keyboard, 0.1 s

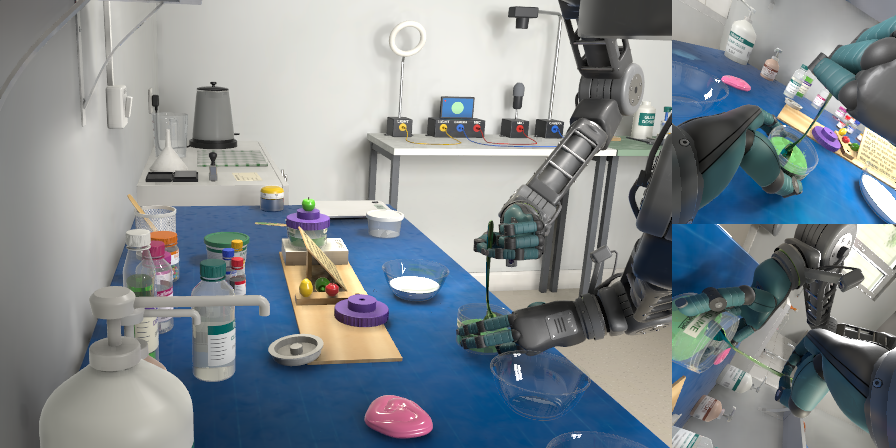R 222 281 954, -86 4 -52, 51 -7 -86, 0, tips 18 39 105, 20 50 106, 7 45 63, -10 43 56. L 239 408 965, -59 46 67, 75 2 66, 71, tips 15 -6 124, 24 -91 125, 6 -91 125, -10 -43 56. Base. Camera 433, 1 25 97, 100 -3 0

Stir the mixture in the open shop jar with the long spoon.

R> a10 w5 L> x15
